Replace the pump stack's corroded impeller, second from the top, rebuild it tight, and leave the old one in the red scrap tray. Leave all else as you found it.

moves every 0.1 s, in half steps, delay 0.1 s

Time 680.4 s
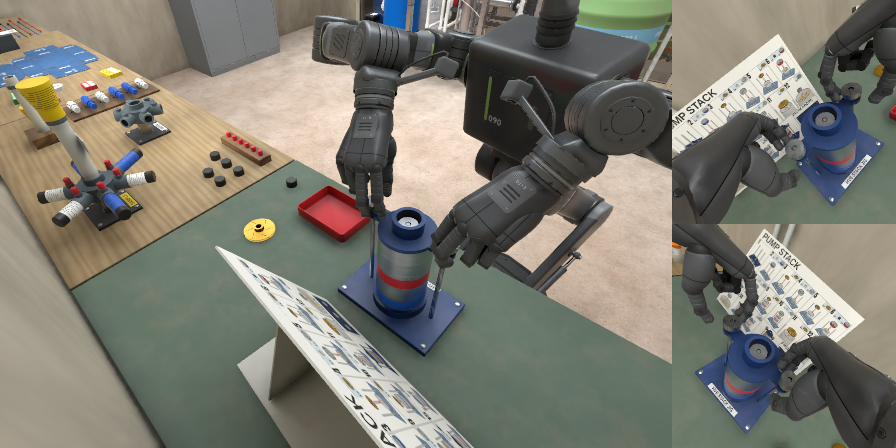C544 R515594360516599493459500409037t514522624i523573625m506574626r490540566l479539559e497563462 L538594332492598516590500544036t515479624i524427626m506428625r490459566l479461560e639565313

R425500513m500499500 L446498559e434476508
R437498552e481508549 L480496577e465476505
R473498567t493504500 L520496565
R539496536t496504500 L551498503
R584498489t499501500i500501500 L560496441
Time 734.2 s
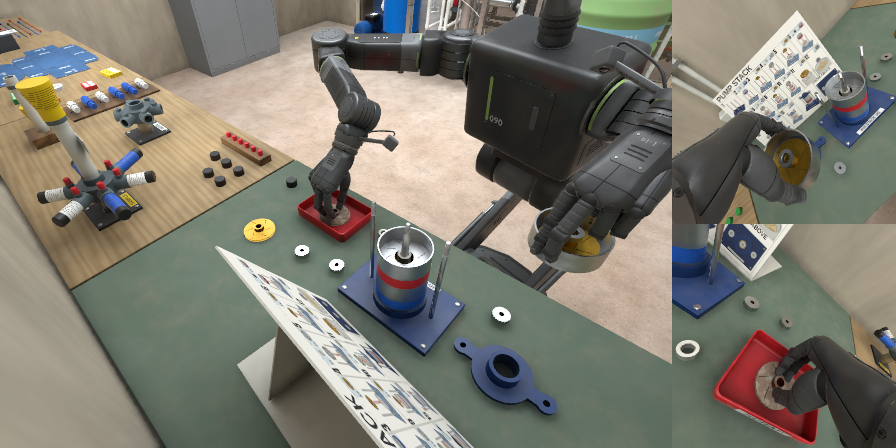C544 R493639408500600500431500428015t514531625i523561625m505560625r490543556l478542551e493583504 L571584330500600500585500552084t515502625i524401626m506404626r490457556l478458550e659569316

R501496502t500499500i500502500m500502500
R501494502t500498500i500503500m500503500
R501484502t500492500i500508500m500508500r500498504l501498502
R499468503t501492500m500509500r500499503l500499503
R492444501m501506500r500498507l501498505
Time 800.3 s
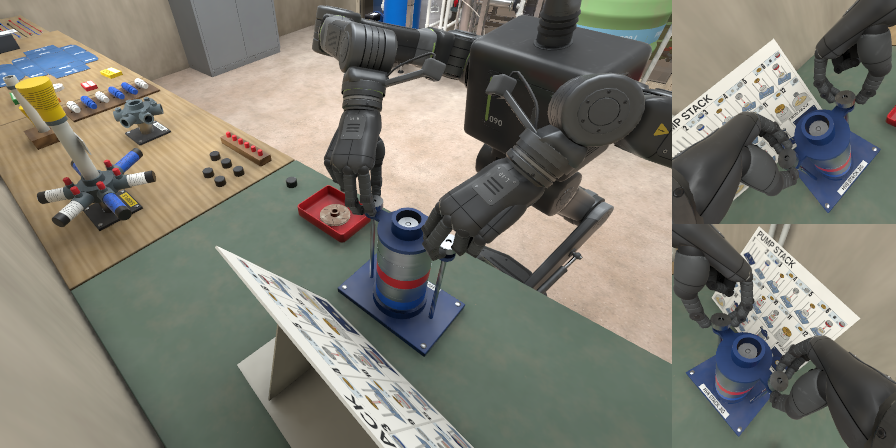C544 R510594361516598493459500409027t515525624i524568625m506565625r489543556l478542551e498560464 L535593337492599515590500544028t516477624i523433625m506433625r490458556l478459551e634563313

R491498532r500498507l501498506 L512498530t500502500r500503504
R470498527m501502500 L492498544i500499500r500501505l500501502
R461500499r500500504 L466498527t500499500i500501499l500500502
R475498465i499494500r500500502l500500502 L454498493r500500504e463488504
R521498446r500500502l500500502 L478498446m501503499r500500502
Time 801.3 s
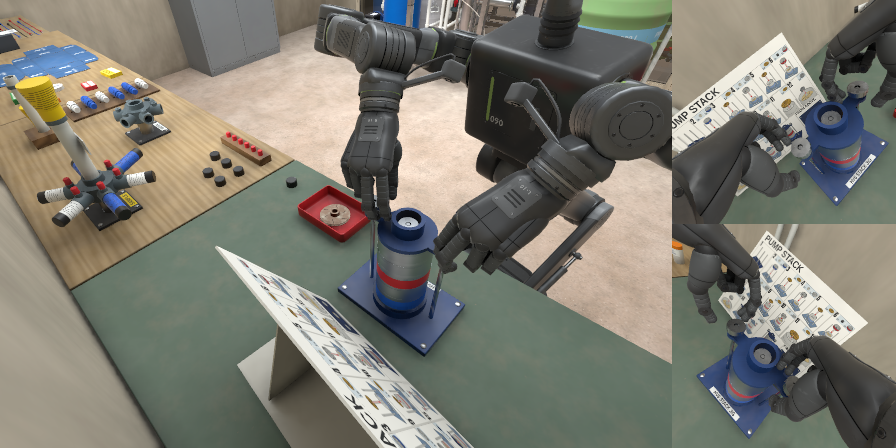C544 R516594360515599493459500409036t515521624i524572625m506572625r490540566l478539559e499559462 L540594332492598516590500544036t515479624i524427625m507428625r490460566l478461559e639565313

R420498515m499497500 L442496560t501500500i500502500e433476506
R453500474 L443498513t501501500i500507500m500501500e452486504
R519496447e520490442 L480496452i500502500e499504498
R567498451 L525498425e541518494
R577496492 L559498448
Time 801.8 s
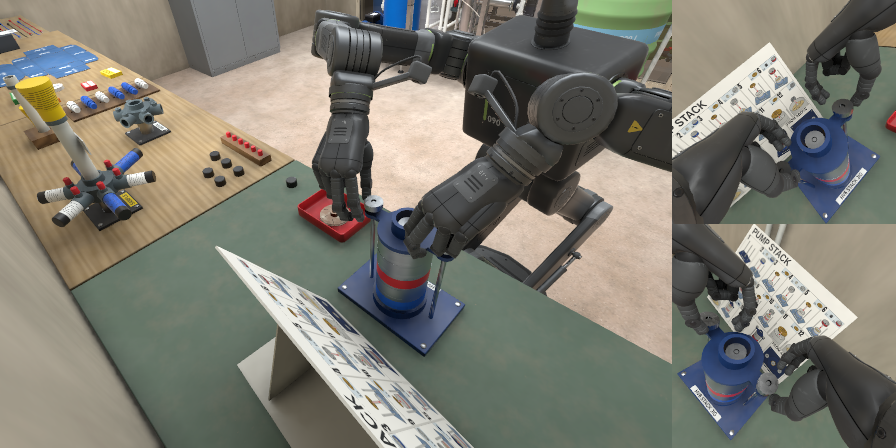C544 R507594359516598493459500409038t512520624i524573625m506572626r490540566l478539559e498561462 L531594337493599515590500544039t521482625i524428625m506427625r490460566l479461559e630562314

R554498532t506505500 L560498488t491493499
R484500556 L521500552t497496500
R429498553 L474498584
R419500514 L443498562t501500500
R453500474 L444498510
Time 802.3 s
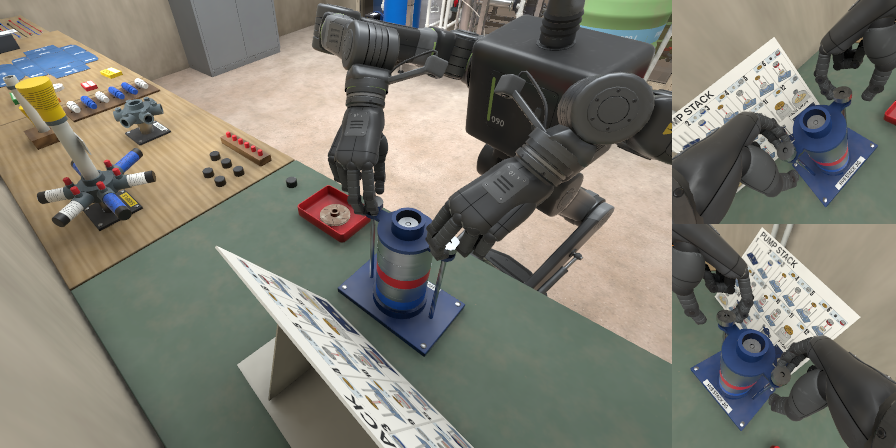C544 R508594364516598493459500409038t515522624i525576626m506574626r490540566l478539559e497560467 L536594340492599515590501545039t514478624i524425625m506424626r490460566l479461559e636563313

R520496449 L480496452m500503499e497506499
R567496453 L525498425m500501500e539516495
R576498495 L557498449e563514496
R553498530 L560498488t491493499e556510499
R484502556 L525500550
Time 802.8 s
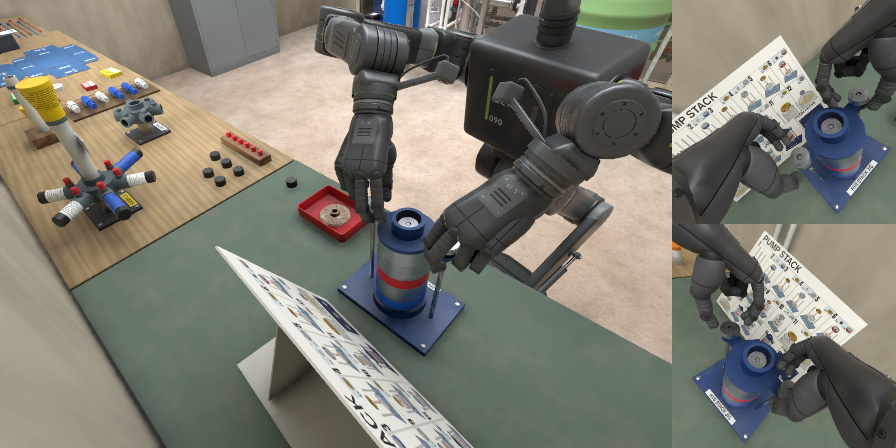C544 R515594358516599493460500409037t515520624i524573625m506572626r490540566l478539559e500559460 L537594331492598515590500544038t516481624i524428625m506428625r490460566l479461559e636564313

R429500553 L476498585t499499500
R418498516 L443496562t501500500
R453498474 L443498513
R520496449e520490442 L480496452
R567498453e521484450 L524498426
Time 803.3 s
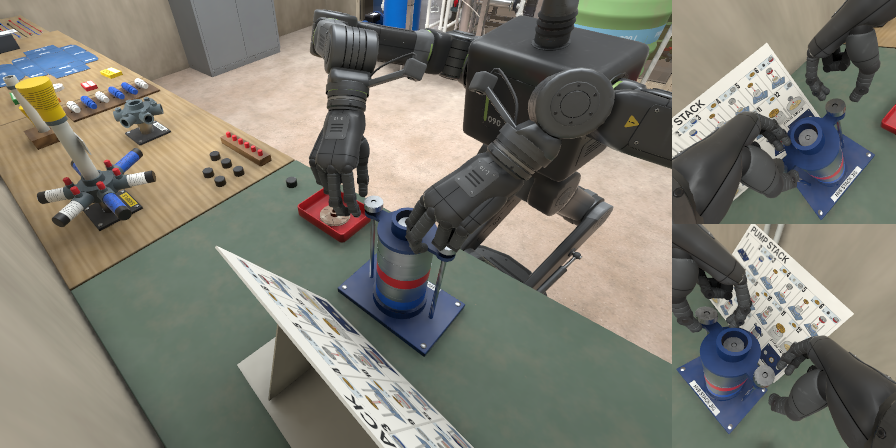C544 R504594361516598492459500409036t515522624i524573625m506572626r490540566l478539559e497562465 L530594340493599515590500544036t515479624i524428625m506427625r490460566l479461559e630562314

R574496496e509482490 L557498449t498499500
R553498530e495490526 L560498488t492493500
R483500554 L525500550
R431498552 L476496585
R420500515 L442498560
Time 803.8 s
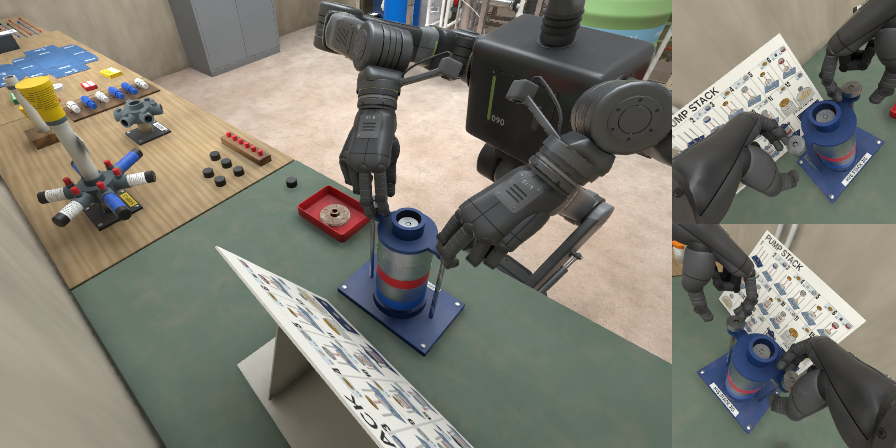C544 R513594362515599493460499408039t515522624i524573625m507578627r490540566l478539559e498559465 L540594335491598515589501545039t514479625i523422626m506428625r490460566l479461559e639564313

R453500474 L442498511t501500500i500507500
R520496449 L480498452i500501500
R567498451 L525498425
R575496493 L559498448e561516497
R553498530e495488526 L560498488t491493499
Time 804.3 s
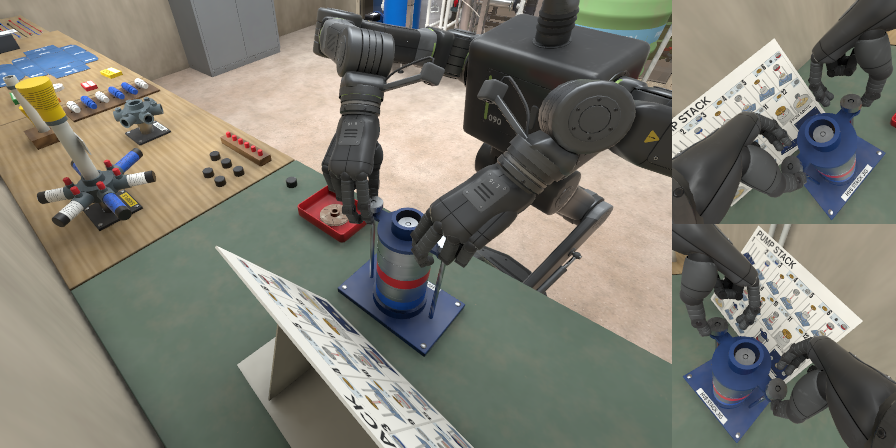C544 R511594357516598493459500409041t511517624i524573625m506572626r490540566l478539559e499560461 L534594333493599515590500544042t521485625i524428625m506428625r490460566l479461559e632564313

R484500556 L523500551
R429498555 L476496585
R420500515 L445498561t501500500
R453500474 L442498511t501500500i500506500
R519496447 L478496451
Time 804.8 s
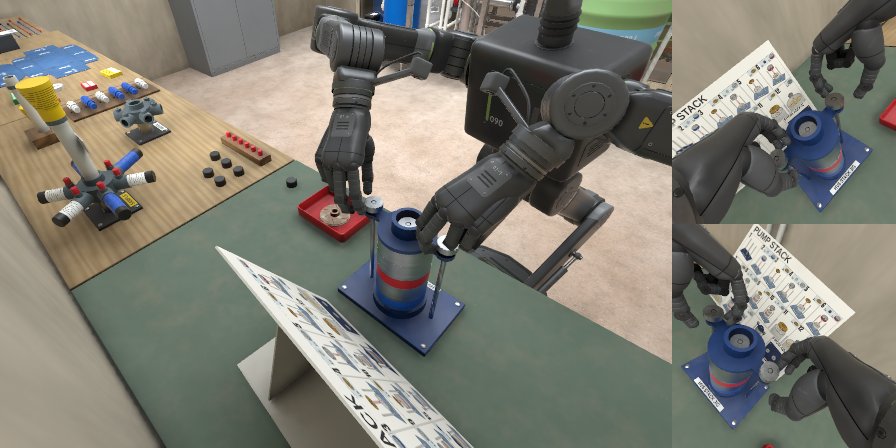C544 R505594364516598492459500409036t515522624i524573626m506573626r490540566l478539559e497561468 L533594341492599515590500544036t515478624i524427625m506427626r490460566l479461559e632562313

R567498451 L524498426
R573498494 L559498448e563516496
R557498529 L563498485t490493499
R506498545 L534500529
R469500541 L499500550t499499500
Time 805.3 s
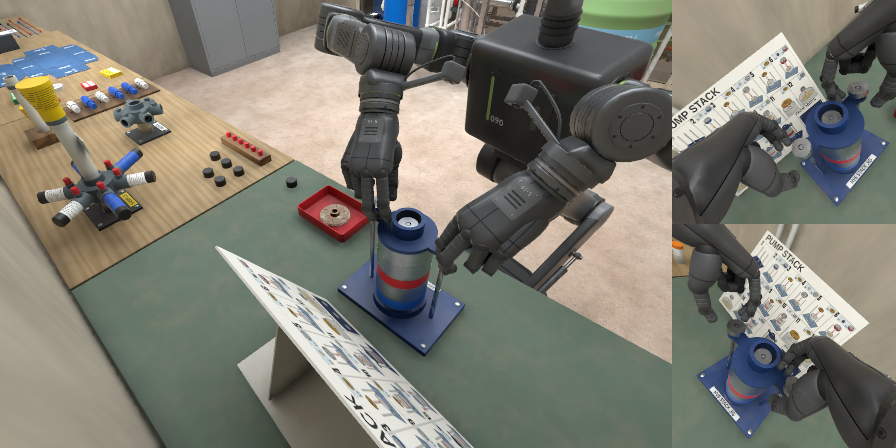C544 R517594360515599493459500409036t515521624i524573625m506572626r490540566l478539559e499559462 L540594332492598516590501544036t515479624i523428626m506428625r490460566l479461559e639565313

R463500526 L484498541t501500500
Rm499494498 L490498528
Rm499494498 Li501507499
Ri499496499m500494498
Ri499494499 Li500507498
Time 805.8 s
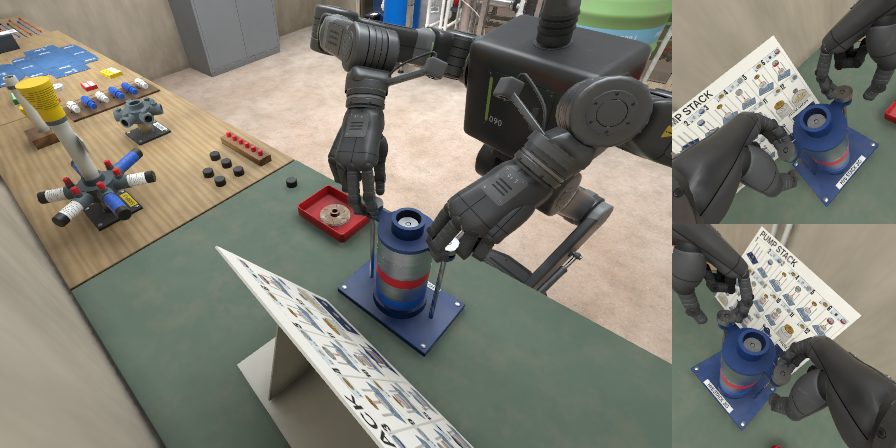C544 R511594363516598492459499409039t515522624i525577626m506575626r490540566l478539559e497560467 L538594337492599515590500544038t515479624i524424626m506426626r490460566l479461559e637564313

R490498513i499493499m500493498 L499496518i500508498
R470498521 L488498539i500509498m500502499
R457498511i498492499m500493498 L473498539i499509498m500503499
R461498479i498490499m500499500 L453498513
R496498452i499492499m500503501 L463498468i500498501m500507499
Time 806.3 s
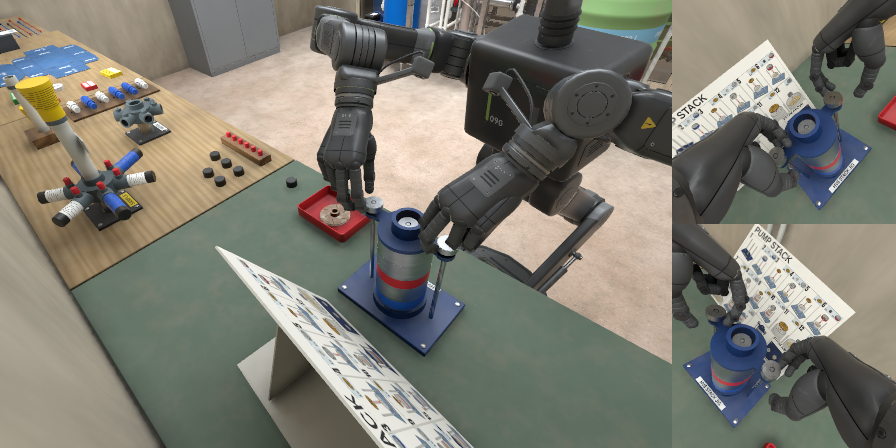C544 R506594365516598493459500409033t515522624i523571625m506568624r490540566l478539559e496561469 L535594342492599515590500544034t515478624i524432624m506426625r490460566l479461559e633563313

R544500443i500501500 L499500429i500495502m500501500e518512497
R571500473t500499500i501504501e516482470 L540500434m500499500e555512497
R570496517t503503500e502480510 L564498467e564512498
R523498545t505506500e490490543 L546498522t494492499
R453498558t501502500i500501500 L501496575t498498500
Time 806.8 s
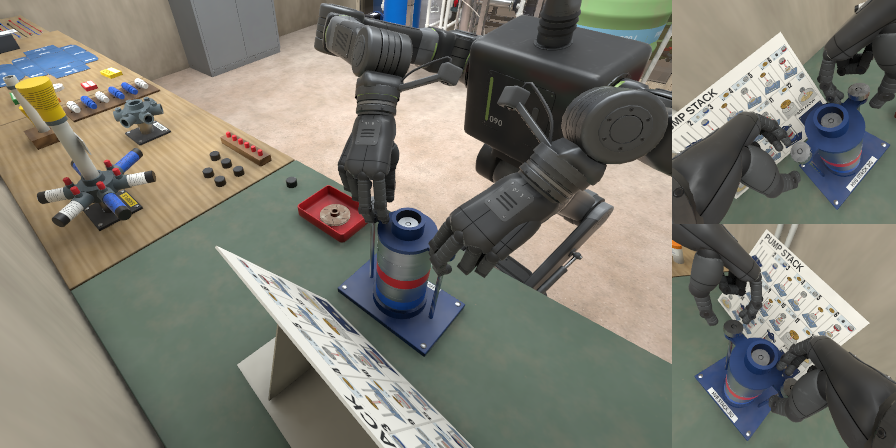C544 R516595359516599493459500409036t515520624i524572626m506572625r490540566l478539559e499559461 L539595332492598516590500544037t515480624i524428626m506428625r490460566l479461559e638565313

R419498535 L456496576t500499500
R431500494 L438498538
R488498460i499496499 L459498480t501500500i500503499
R549496445i500499500 L504498431
R577496471 L544498432
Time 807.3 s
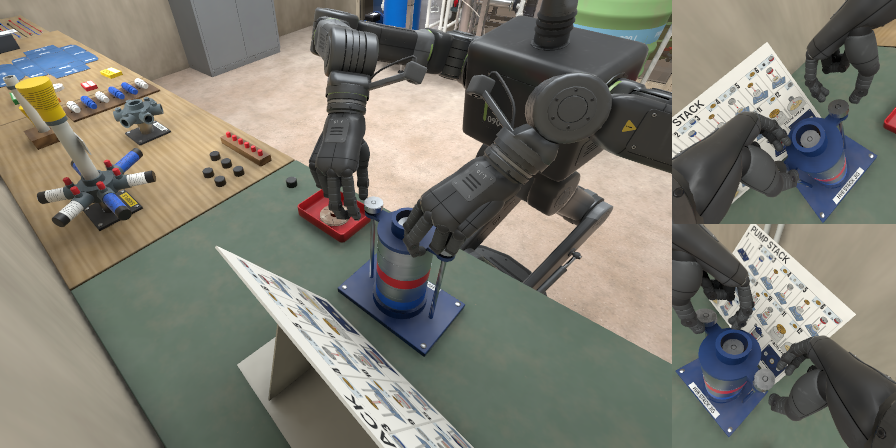C544 R505595360517598493459500409035t515522624i524572625m506572625r490540566l478539559e498561464 L530595338493599515590500544036t517479625i524428625m506427625r490460566l479461559e629562314

R571496514 L565498465
R522498543t505505500 L545498520t493493499e533500502
R451498559 L499498576t498498499e480480504
R420498537t500501500 L456496578t500499500e439474505
R431500494t499500500 L437498541t501500500e435482505
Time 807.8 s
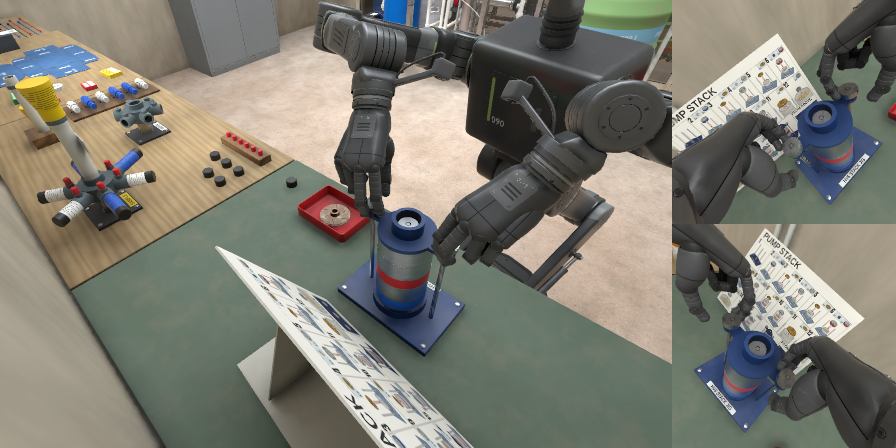C544 R511594363516599493460499408039t516521625i525575626m506576626r490540566l478539559e498559466 L538595338491598515589501545039t514478624i523422626m506426625r490460566l479461559e638564313

R488500460i499496499 L459498480
R548494444i500499500 L502498430
R575496472 L544498432
R571496514t503501500 L565498465
R520500544t506505500 L545498520t494492499
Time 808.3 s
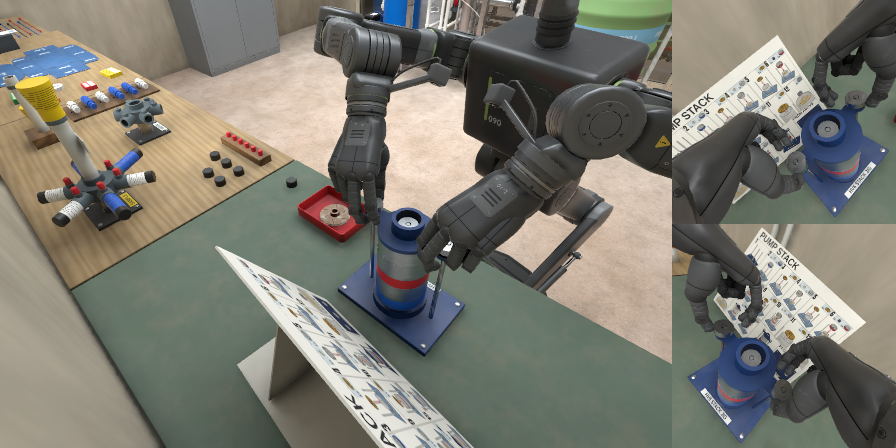C544 R513594358516598493459500409038t512519625i524572626m506572625r490540566l478539559e499559460 L536594332492599515590500544039t517482625i524428625m506428625r490460566l479461559e634564313

R453500558t502502500 L499498576t499498500e482482503
R419498535 L456496578
R432498493 L437498541t501501500
R488498460 L459498480
R548496444 L502498430
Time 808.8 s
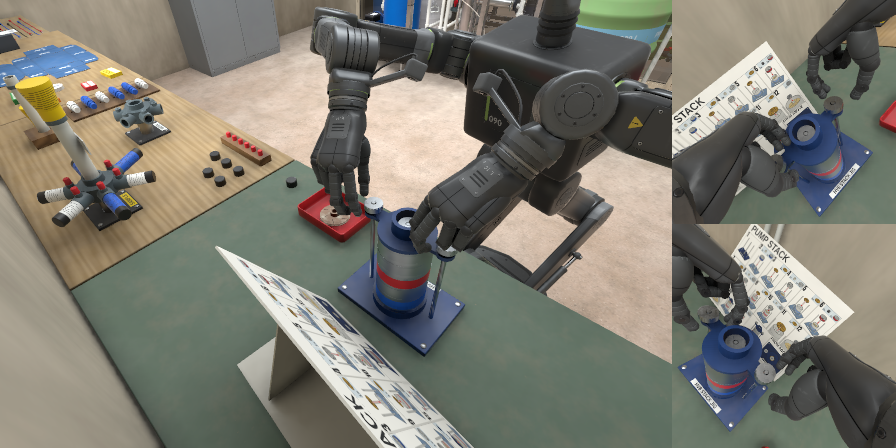C544 R504595362516598492459500409036t516522625i524572626m506572625r490540566l478539559e497561467 L531595341493599515590500544036t515478624i524428625m506427625r490460566l479461559e631562314

R575498472 L544498432
R571496514t503502500e504478509 L564498465
R520500544t505506499 L543498521t494492499
R451498559t501501500 L499498576t498498500e482482503
R420498537 L458496578t500499500e446472505
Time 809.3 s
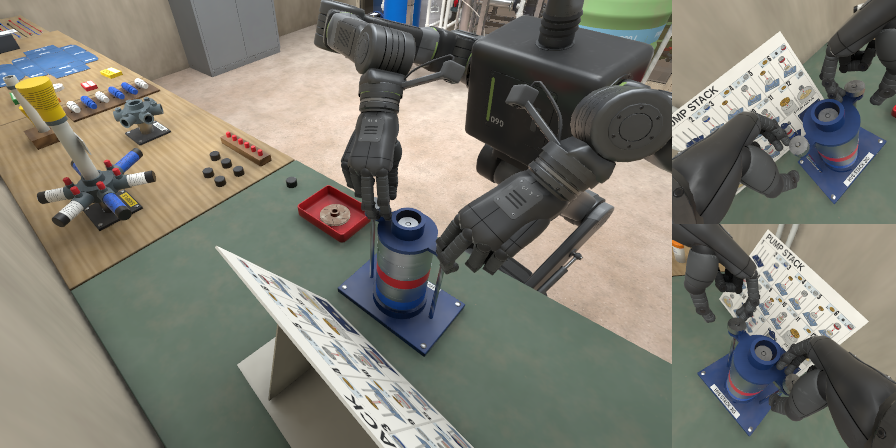C544 R515594361515599493460499409037t515522624i524572626m507575626r490540566l478539559e499558463 L540595334492598515590501544037t514479624i523426625m506428625r490460566l479461559e639566313

R431500494 L439498540e438478506
R487498458 L459498480e472500501
R549498445 L502498430e522514495
R577496471 L544498432
R571496514 L565498465
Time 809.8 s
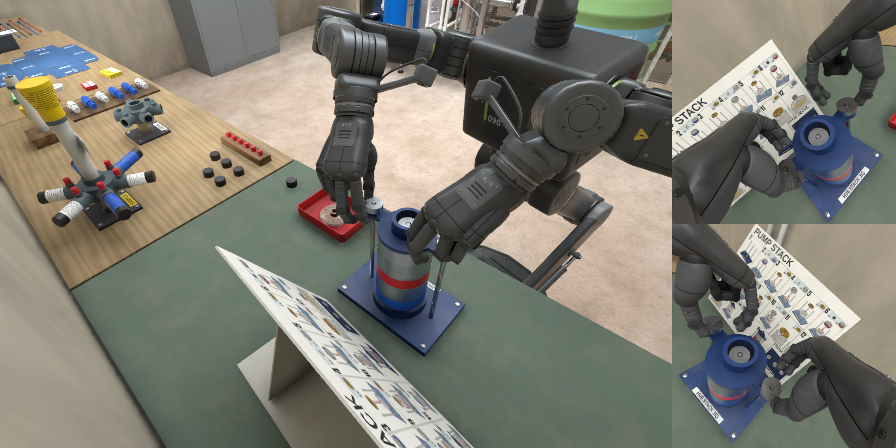C544 R509595358516598493459500409041t509516625i524572626m506572625r490540566l478539559e499559462 L532595335493599516590500544043t523486625i524428625m506428625r490460566l479461559e631563314

R518500544t505506499 L545498520t493492499
R451500561t501502500 L498498574t499498500
R420498537 L456496578
R434498492 L437498541
R487498458 L460498482e475496502
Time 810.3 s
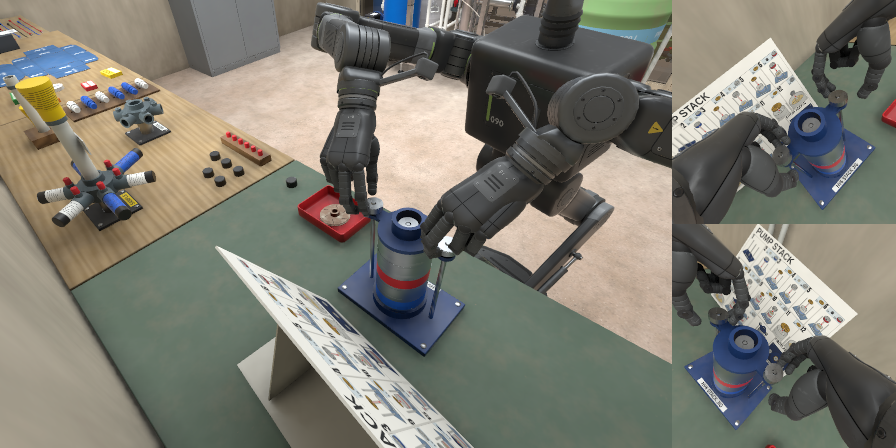C544 R506595364516598493459500409037t515522625i524574626m506573625r490540566l478539559e497560468 L535595341492599515590500544037t515478624i523427625m506426625r490460566l479461559e634563313

R548496444 L502498432e523508497
R575498472 L544498432
R573496514 L565496465
R533498538t507506499 L550496506t491492499
R484498545t501502499 L515498541t498498499
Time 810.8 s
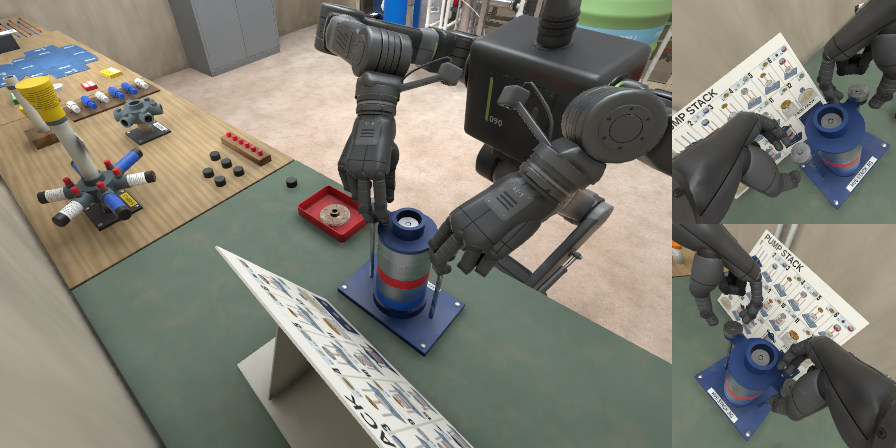C544 R516595359516599493459500409036t515521625i524572626m506572625r490540566l478539559e499558461 L539595332492598516590500544037t516479625i524428625m506428625r490460566l479461559e637565313

R459498527 L481498544
R463502500t499499500 L466500529t501501500
R482502488m500494499 L472500511i501505500
R497498488m500498500 L487498499
R502498495
